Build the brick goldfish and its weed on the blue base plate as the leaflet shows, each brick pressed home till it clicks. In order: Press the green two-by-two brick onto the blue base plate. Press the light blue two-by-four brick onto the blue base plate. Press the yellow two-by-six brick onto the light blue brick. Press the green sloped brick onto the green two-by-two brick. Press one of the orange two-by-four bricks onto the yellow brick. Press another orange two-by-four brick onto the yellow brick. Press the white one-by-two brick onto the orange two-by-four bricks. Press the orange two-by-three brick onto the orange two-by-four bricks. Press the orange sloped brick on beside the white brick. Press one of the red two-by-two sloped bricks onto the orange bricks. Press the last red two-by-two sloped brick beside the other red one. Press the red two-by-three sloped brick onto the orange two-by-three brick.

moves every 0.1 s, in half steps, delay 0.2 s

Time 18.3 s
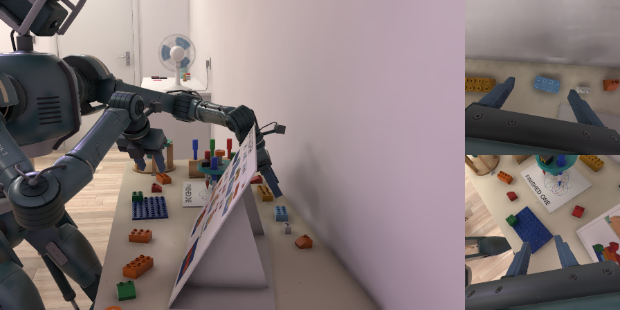C514 R452583538518582555595501468044e413573449 L534603555548588500499500400098e465556618

R546464408498532499500
R545468405498532499500
R545470405500534500500
R542474413500532500500
R539478423500530500500
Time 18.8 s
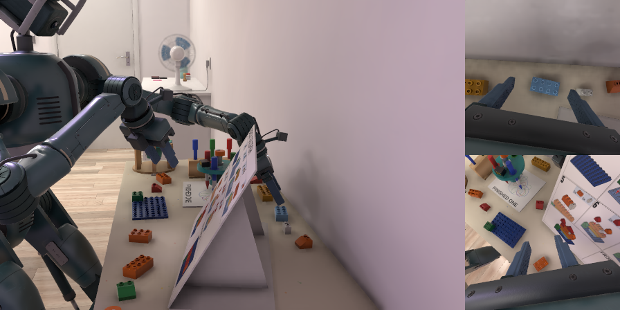C514 R464573514533582547581500442044e405566437 L535606554549587499499500400098e465557616

R533484433500526500500
R524488447498520499500
R517492466498514499500
R511494479500510500500
R505498489500506500500
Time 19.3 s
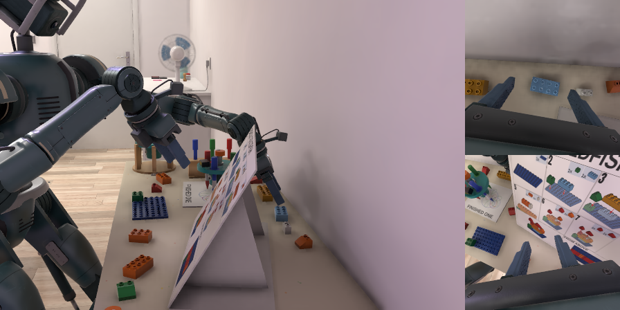C514 R473568494544582537564500423044e400561432 L535606554549587499499500400098e465557616

hold
hold
hold
L504514500
L508530503500502500500
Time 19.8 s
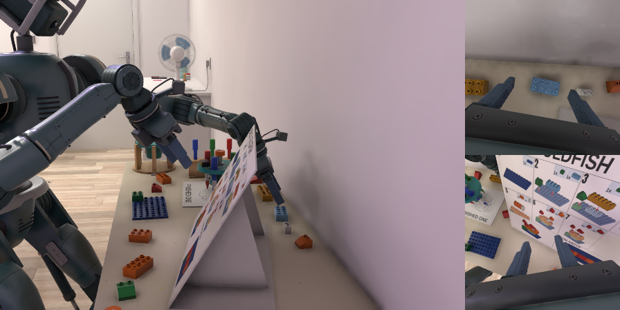C514 R474567491546582535560500420044e400561431 L535606554549587499499500400098e465557616

L510544504
L509546501
L507538500
L504526500
L504514500
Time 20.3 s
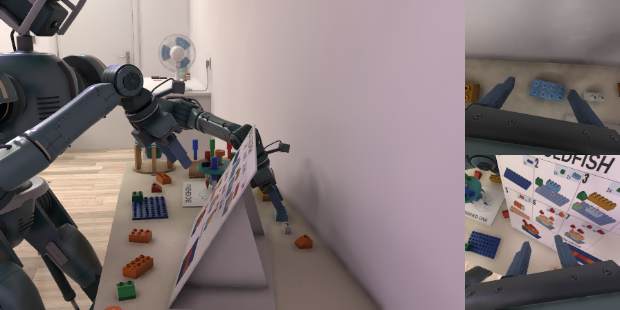C514 R474567491546582535560500420044e400561431 L537615555548587499498500400098e464560615

L502504501
hold
L498498499500500500460
L500500500500500500460
L500500500500500500460
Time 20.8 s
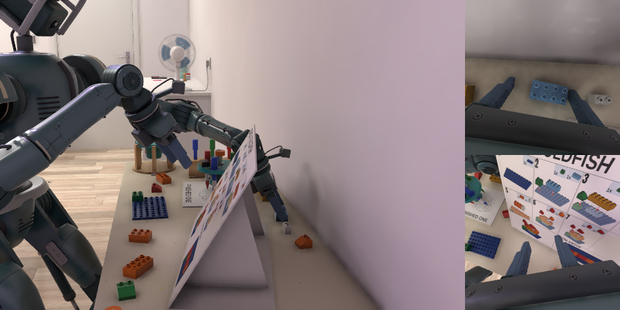C514 R474567491546582535560500420044e400561431 L537618555549587499498500400098e464562614

L500500500500500500460
L500500500500500500460
L500500500500500500460
L500500500500500500490
L500500500500500500490
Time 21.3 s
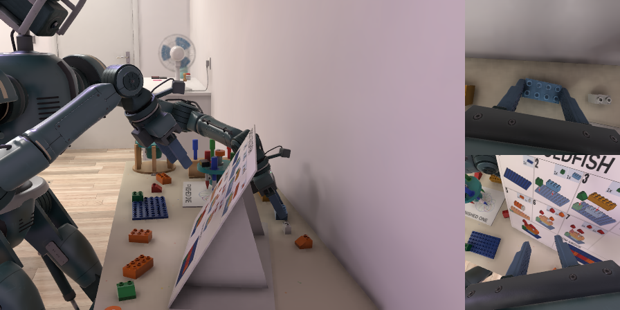C514 R474567491546582535560500420044e400561431 L537618555549587499498500400063e464562614

L500500500500500500490
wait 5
L500484500
L496466502
L484452514498498499500
L471448524498496499500
L454442532499494497500
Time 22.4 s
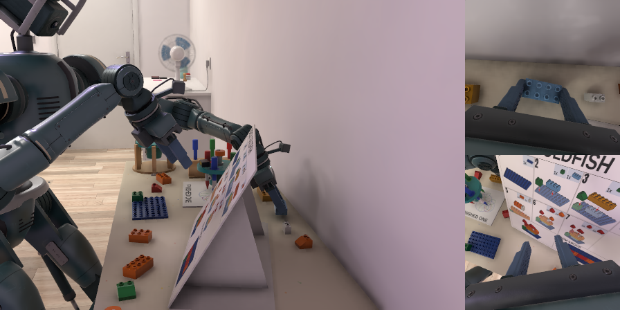C514 R474567491546582535560500420044e400561431 L537613555549587499498500400063e464560615

L438436532501492498500e492470561
L421438528501490498500e491472556
L411448522501490498500
L402464509502492501500
L395478498501492503500
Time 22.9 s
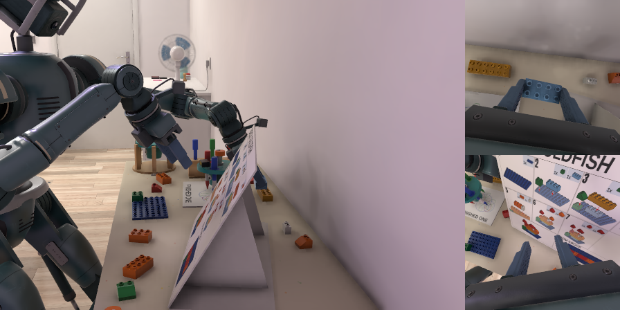C514 R474567491546582535560500420044e400561431 L518596563551586502505499400063e462554632

L391492489501492503500
L390504483501494503500
L390512483501494503500
L391516486500494504500
L390518490500494504500e508498479
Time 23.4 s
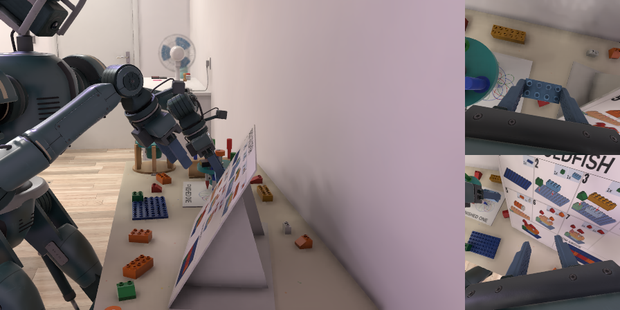C514 R474567491546582535560500420044e400561431 L493593561550586505511500401063e461555633

L392520496501494503500e517472477
L391522505501494503500e516468470
L393526509501494503500e518470464
L402530514501494503500e518468460
L415530515501494503500e517466454
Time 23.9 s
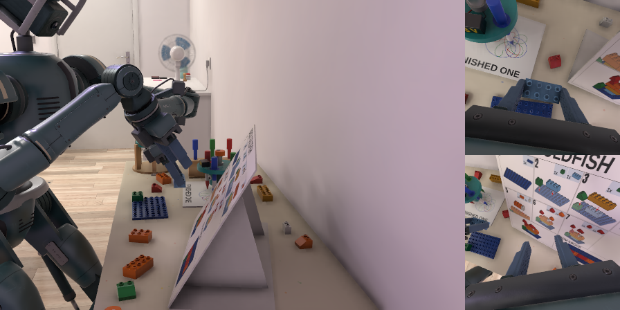C514 R474567491546582535560500420044e400561431 L464598561549587508516500401063e463553628

L433532512e513478456
L451532510499496502500e507490462
L472530506e503498476
L489522503e502492485
L497512501502500501500
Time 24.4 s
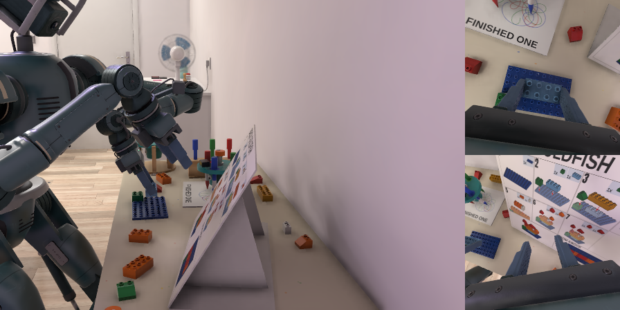C514 R474567491546582535560500420044e400561431 L446606564548587509520499402062e467547617

L500504500
hold
hold
L499510502506500494500e504494474
L500522504513500491500e505490451
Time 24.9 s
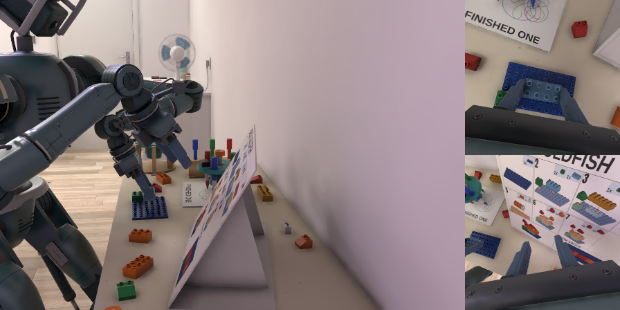C514 R474567491546582535560500420044e400561431 L445609564547588510520500402062e467546615

R500500500 L501524503514502490500e503492446
L500520500511502493500e502496456
L500514500507500497500e500492469
L498510499e502488482
L498506496
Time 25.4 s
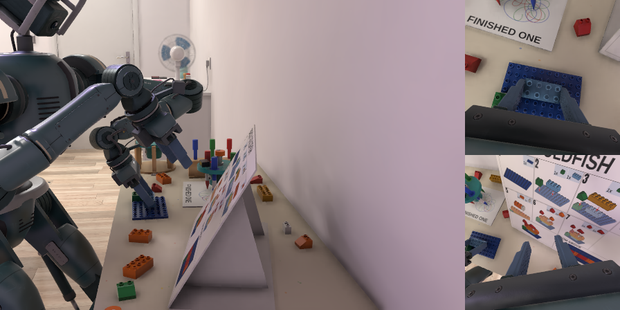C514 R474567491546582535560500420044e400561431 L445614565553583518520508402062e468544603

L496504495499500502500
L497508498494500506500
L500510500487500509500
L499518502488500511500
L498524503491500511500
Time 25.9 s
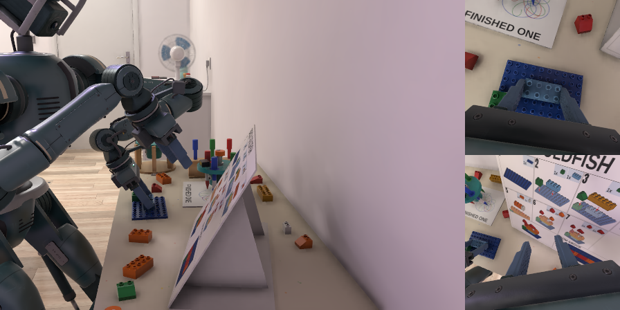C514 R474567491546582535560500420044e400561431 L445615564552584515520505402062e468543603

hold
L498520503
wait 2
L499510502
L500504500500500504514
L500502500
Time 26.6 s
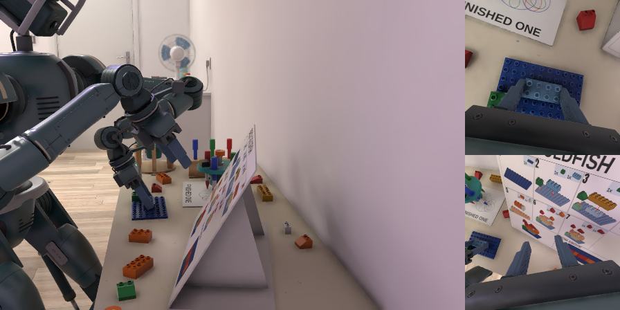C514 R474567491546582535560500420044e400561431 L445616564548587510520500402063e468543609

L500502500501500503500
hold
L500498500
L498484499500498500500
L500470500500496500500
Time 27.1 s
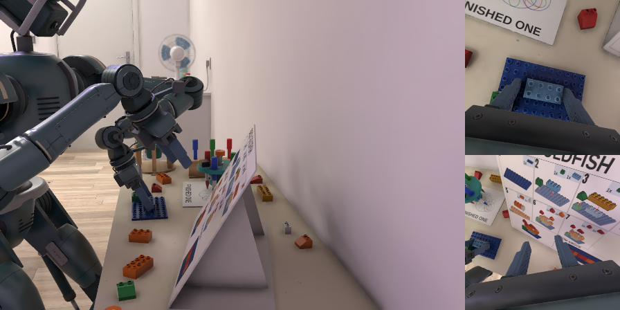C514 R474567491546582535560500420044e400561431 L445616564547588510520500402077e468543610

L512460500501490498500
L528454501502482497471
L552446500501474494500
L570442501503470492500e495440516
L583438503504470490500e492426514
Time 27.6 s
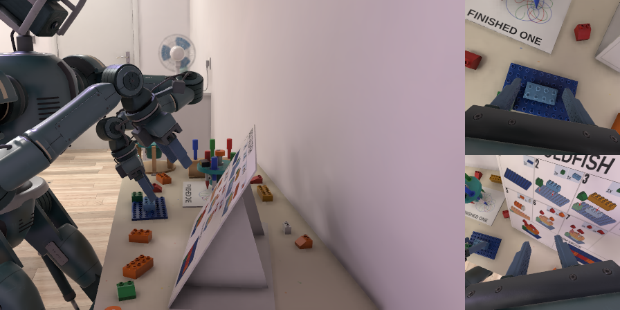C514 R474567491546582535560500420044e400561431 L448608564547587514527501404074e468538611

L591438502505470492500e490438515
L595442503504468493500
L595446503503468495500
L595452507502468497500
L595456510498466499500
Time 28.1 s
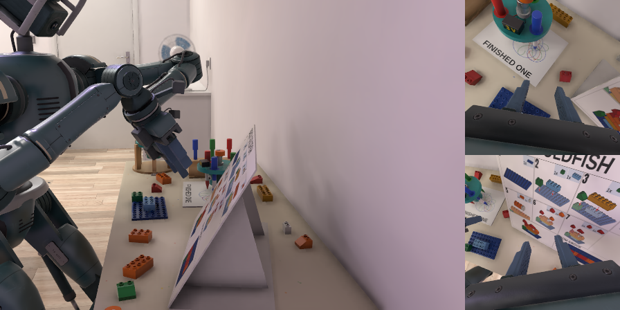C514 R474567491546582535560500420044e400561431 L470592564547583530553501415048e466523616

L598464514497462501500
L595470517496460502500
L594480523495460504500
L591488529493458503500e502502489
L585498537492454502500
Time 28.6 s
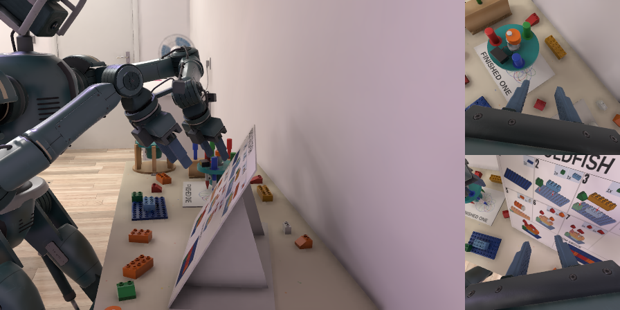C514 R474567491546582535560500420044e400561431 L497580568532584544581500441048e466521617

L578506544491452504500
L571520552489452503500
L565532555490452501500
L554544553491456499500
L545554549491462499500
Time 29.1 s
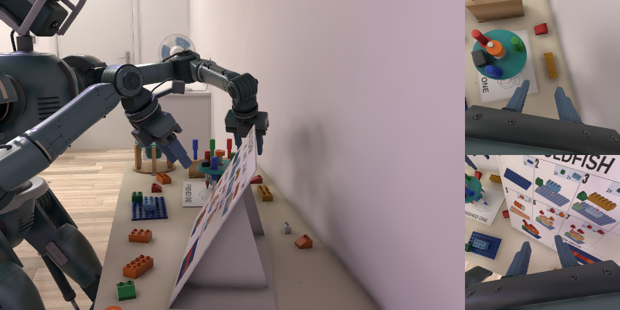C514 R474567491546582535560500420044e400561431 L517581578511589545597501476048e467525614

L532566543492470497500
L523572538494476499500
L514566527498484499500
L505556518498490499500
L502540508e502514497
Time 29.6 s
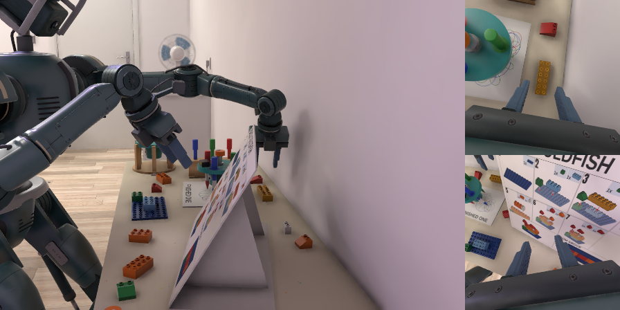C514 R474567491546582535560500420044e400561431 L528598592495592539599501510048e468538611

L501526506500498500500
L501512503
L500504500
hold
hold
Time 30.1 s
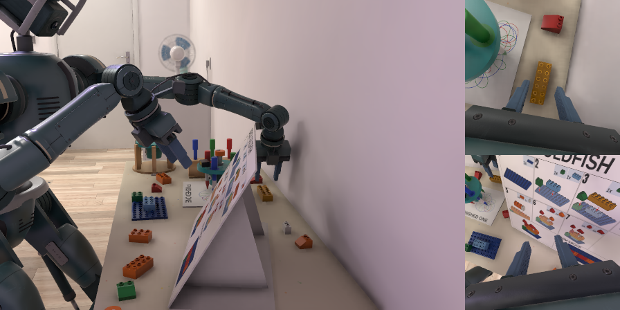C514 R474567491546582535560500420044e400561431 L528605594494592539599500514048e468540610

hold
L498516503
L496534507
L496546510
L498548511
L497542508
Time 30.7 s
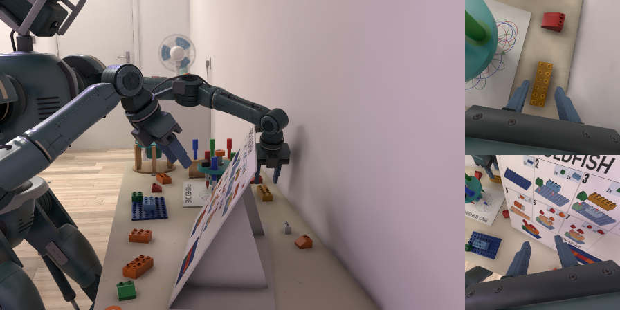C514 R474567491546582535560500420044e400561431 L528610594494592539599500513048e468543611

L500530504501500498500
L501516503
hold
hold
L500500500500500500460
